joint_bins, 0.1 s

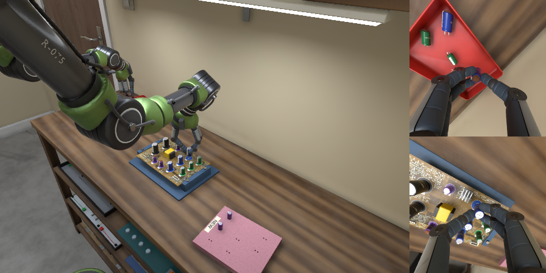R joints -11 22 65 33 -100 69, 558 -79 859, 4 -7 -100, 56 -82 8, 6, tips 0 -13 145, 12 11 146, -12 11 146. L joints 19 23 60 -13 -33 -157, 676 430 863, 21 2 -98, 83 53 19, 7, tips 0 13 144, 12 -11 146, -12 -11 146. Torso joints 737. Base. Camera 38 -633 1415, 61 56 -56, 68 -73 1

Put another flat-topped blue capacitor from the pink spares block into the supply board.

127 129 127 126 127 128 0 128 128 128 128 128 128 128 128 128 128 128 126 127 129 129 0 128 128 128 128 128 128 128 128 128 128 128 128 128
